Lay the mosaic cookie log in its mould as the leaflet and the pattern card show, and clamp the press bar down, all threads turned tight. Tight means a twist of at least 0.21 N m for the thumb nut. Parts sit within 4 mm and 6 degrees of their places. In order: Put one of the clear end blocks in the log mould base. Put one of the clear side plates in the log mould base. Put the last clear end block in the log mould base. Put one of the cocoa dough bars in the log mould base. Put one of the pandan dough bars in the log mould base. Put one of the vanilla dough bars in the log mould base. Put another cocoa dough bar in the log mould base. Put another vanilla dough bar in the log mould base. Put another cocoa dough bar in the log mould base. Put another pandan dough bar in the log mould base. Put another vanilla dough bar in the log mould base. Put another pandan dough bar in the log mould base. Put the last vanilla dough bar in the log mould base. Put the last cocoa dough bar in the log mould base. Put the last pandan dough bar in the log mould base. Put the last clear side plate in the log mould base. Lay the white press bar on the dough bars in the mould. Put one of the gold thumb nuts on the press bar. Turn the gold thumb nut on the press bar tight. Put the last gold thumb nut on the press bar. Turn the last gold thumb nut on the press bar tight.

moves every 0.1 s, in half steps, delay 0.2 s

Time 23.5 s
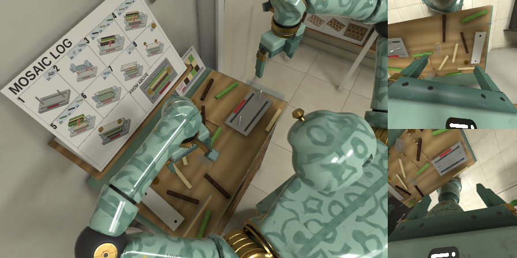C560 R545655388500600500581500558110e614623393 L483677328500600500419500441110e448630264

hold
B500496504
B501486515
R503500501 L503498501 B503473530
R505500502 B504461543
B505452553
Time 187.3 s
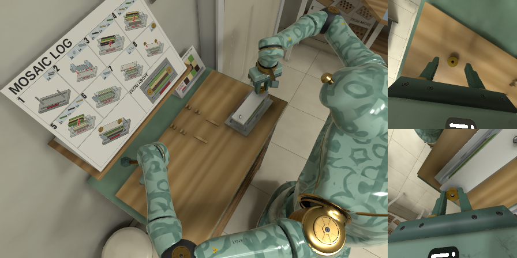C560 R547718414500600500404500472027e605675457 L445728330478598505530501596062e481662260

R501500502500614500500
R501500502503612501500
R501500502503612501500
R501500502500614500500
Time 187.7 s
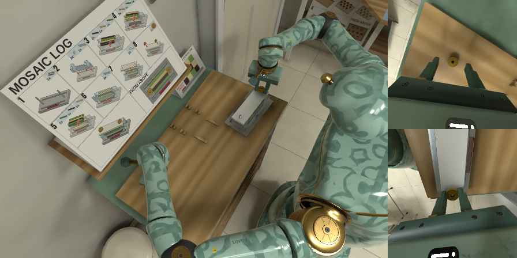C560 R547718414500600500415500552027e604680456 L444728330478598505530501596062e481662260

R501500502500590500500
R501500502501544502500
hold
hold
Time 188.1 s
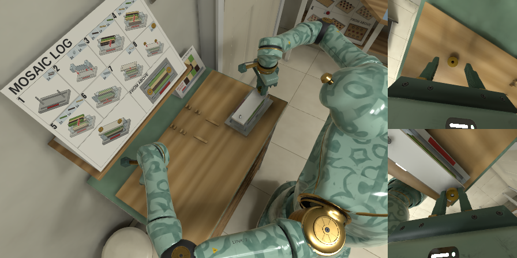C560 R547718414500600500479500598027e603686455 L444728330478598505530501596062e481662260

R501500502500500500512
hold
hold
hold
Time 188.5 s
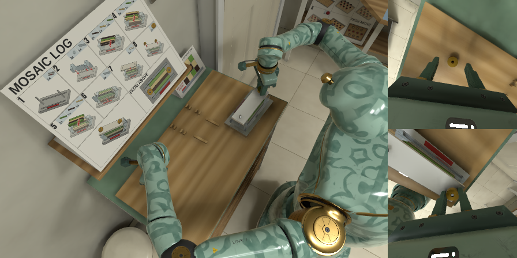C560 R547718414500600500480500598038e603686455 L445728330478598505530501596062e481662260

R501498497501490502500
R502498499500452500500
R502500499500410500500
R502500499500390500500
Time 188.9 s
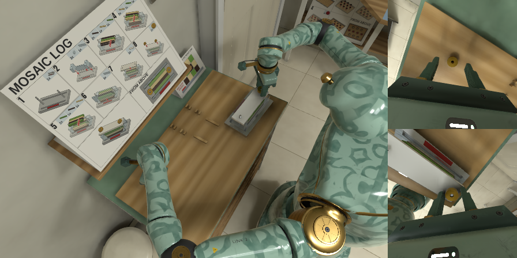C560 R547718414500600500478500598039e603686455 L445728331478598505530501596062e481662260

R502498499500386500500
R500498500500386500500
R500498500500384500500
R502498499500386500500
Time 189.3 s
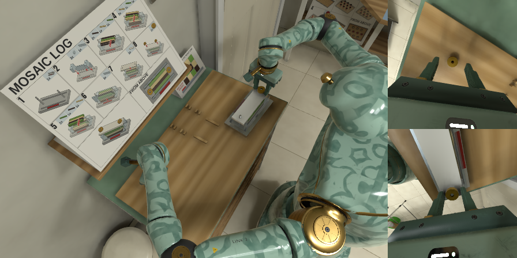C560 R547718414500600500418500558039e604680456 L445728331478598505530501596062e481662260

R502498499500386500500
R500500500500386500500
R500498500500386500500
R499498498500386500500
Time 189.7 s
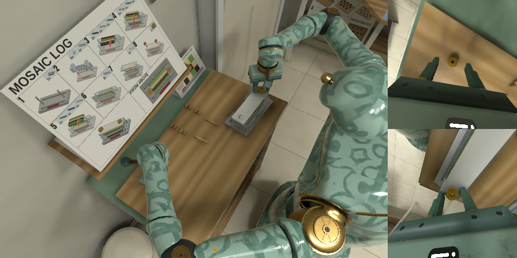C560 R547718414500600500406500466039e605674457 L445728331478598505530501596062e481662260

R501498497500386500500
R502498499500386500500
R502498499500386500500
R500500500500386500500
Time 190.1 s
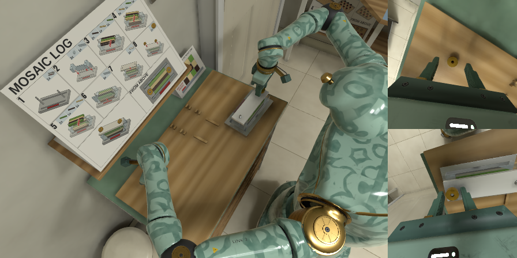C560 R547718414500600500462501407039e605669457 L444728331478598505530501596062e481662260

R500500500500386500500
R502498499500384500500
R502498499498384501500
R502498499500386500500
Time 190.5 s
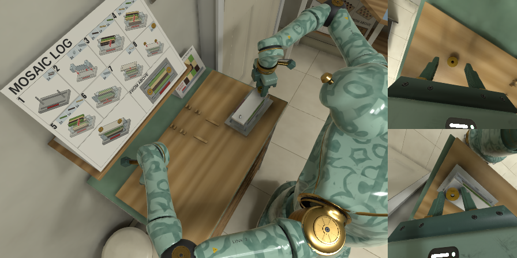C560 R547718414500600501534501406039e605666457 L445728331478598505530501596062e481662260

R500498500500386500500
R499498498500386500500
R500500500500386500500
R502500499500386500500
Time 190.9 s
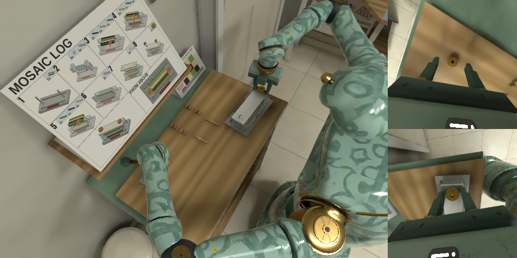C560 R547718414500600501593500464039e606662456 L445728331478598505530501596062e481662260

R502498499500386500500
R502498499499384498500
R500498500500392500500
R500500500500434500500
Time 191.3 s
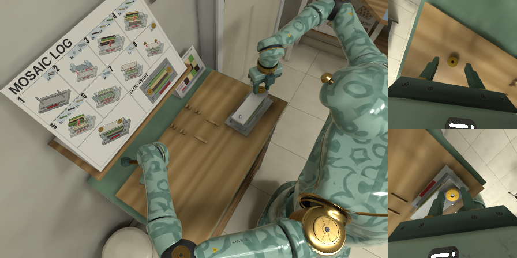C560 R547718414500600500589500546039e606659456 L445728331478598505530501596062e481662260

R502500499500476500500
hold
hold
R502498499502500499480
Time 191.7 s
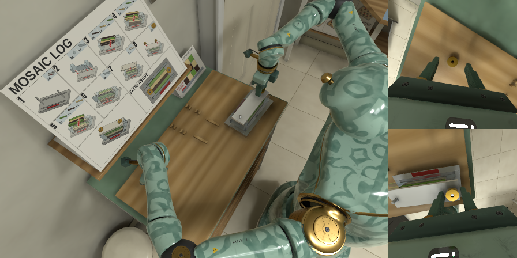C560 R547718414500600500555500584039e606657456 L445728331478598505530501596062e481662260

hold
hold
hold
R500498500500508500500
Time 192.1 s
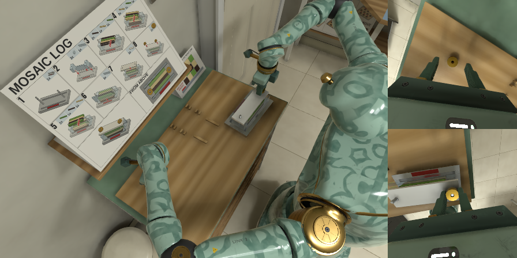C560 R547718414500600500555499584027e606657456 L444728331478598505530501596062e481662260

R500498500500548500500
R500498500500590500490
R500498500500612500500
R500498500501614502500
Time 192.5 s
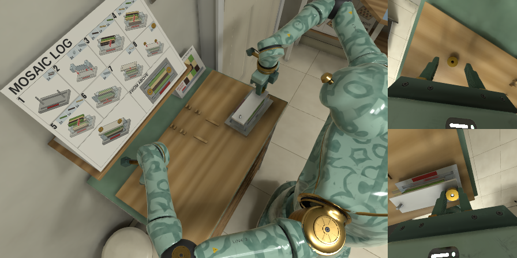C560 R547718414500600500573499569027e606658456 L445728331478598505530501596062e481662260

R500498500501614502500
R500498500500614500500e501508502
R500498500500614500500
R500500500501614502500
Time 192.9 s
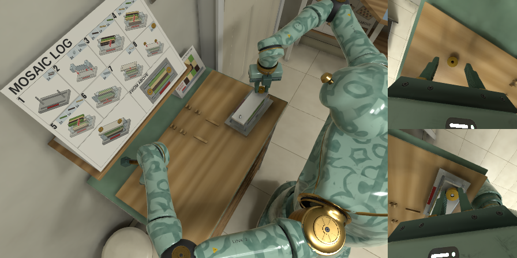C560 R547718414500600500600500492027e606661456 L445728331478598505530501596062e481662260

R500500500501616502500
R500500500500616500500
R500500500500614500500
R500500500501614502500
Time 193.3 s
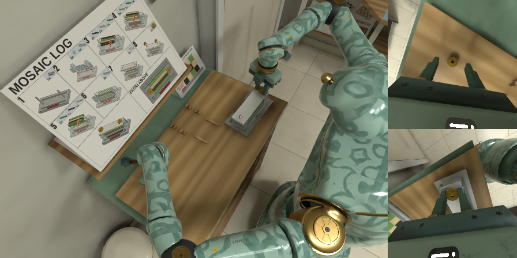C560 R547718414500600500551500414027e606665457 L445727331478598505530501596062e481662260

R500500500500614500500
R500500500500614500500
R500500500502614499500
R500500500500614500500
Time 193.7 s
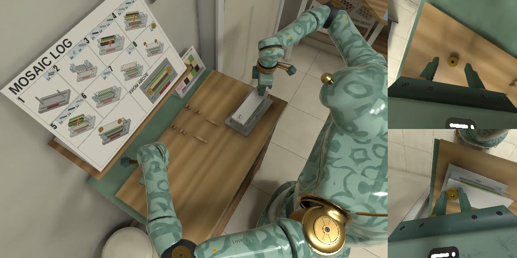C560 R547718414500600500480500402027e606668457 L445728331478598505530501596062e481662260

R500500500500614500500
R500500500500616500500
R500500500500616500500
R500500500500614500500
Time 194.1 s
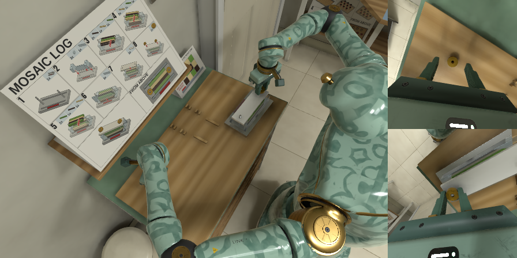C560 R547718414500600500413500450027e605673457 L445728331478598505530501596062e481662260

R500500500500614500500
R501500502500616500500
R501500502500614500500
R501500502502614499500
